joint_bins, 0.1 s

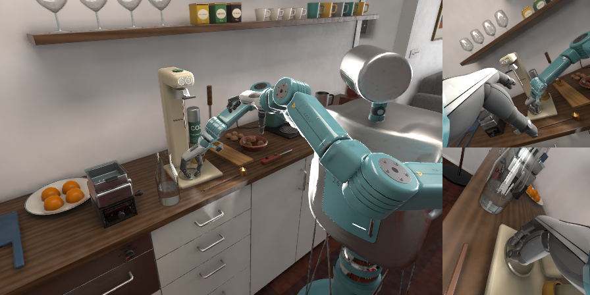R joints 64 102 -69 117 57 -47 55, 431 -526 37, 1 -2 -100, 92 -39 2, 11, tips 14 35 124, 22 61 125, 4 62 125. L joints 111 -6 -66 92 80 -50 38, 346 -259 340, -12 -50 -86, -32 84 -44, 96, tips 15 12 123, 21 -106 124, 4 -106 125. Torso joints 241. Camera 824 406 630, -45 -78 -43, -86 51 -4

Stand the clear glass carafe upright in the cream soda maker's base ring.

128 128 128 132 125 126 133 97 128 127 128 128 128 128 128 128 128 128 128 128 128 128 128 128 255 128 128 128 128 128 128 128 128 128 128
